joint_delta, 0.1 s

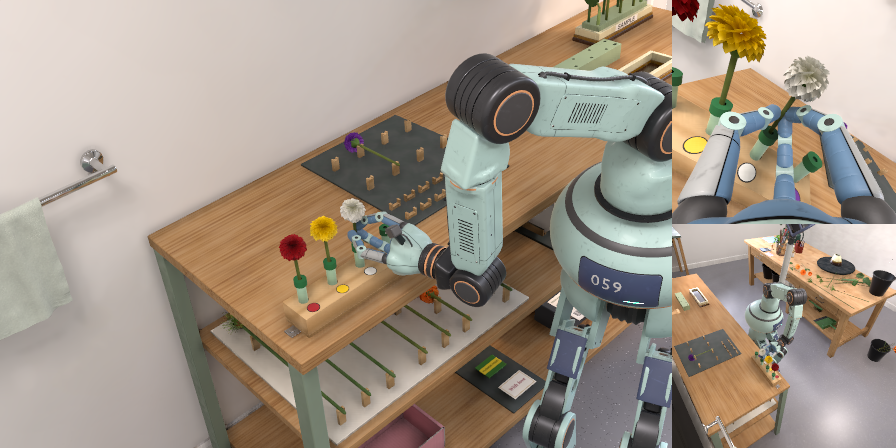R joints 31 53 126 67 -89 96, 231 -438 125, -13 -99 0, -99 13 2, 4, tips 0 -13 147, 8 6 146, -6 5 147. Torso joints 273. Base. Camera 1223 197 1001, -67 -46 -59, -51 86 -10

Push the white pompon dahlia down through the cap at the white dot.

R495497503505500500505t500497500i503502500m497501500 B500500500
